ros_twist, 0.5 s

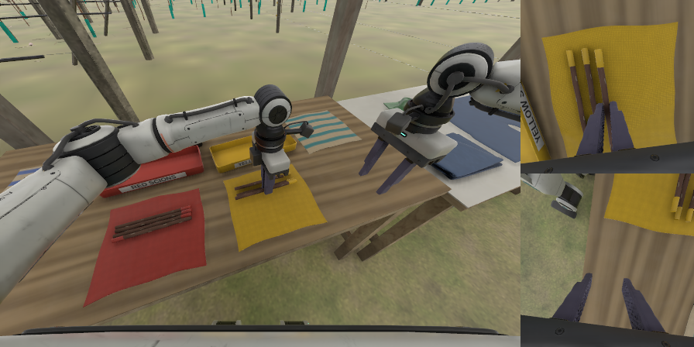R 434 -296 112, 0 0 -100, 94 34 0, 54. L 462 -21 42, 0 0 -100, -94 -34 0, 11. Base. Head 0 49. Camera 148 0 464, 66 0 -75, 0 -100 0

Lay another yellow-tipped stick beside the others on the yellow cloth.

right_twist: {linear: {x: 0.000, y: 0.000, z: 0.000}, angular: {x: 0.00, y: 0.00, z: 0.00}}
right_gripper: {position: 0.054}
left_twist: {linear: {x: 0.005, y: -0.016, z: -0.046}, angular: {x: 0.00, y: 0.00, z: 0.00}}
left_gripper: {position: 0.009}
cmd_vel: {linear: {x: 0.000, y: 0.000}, angular: {z: 0.000}}
head: {pan: 0.00, tilt: 0.00}
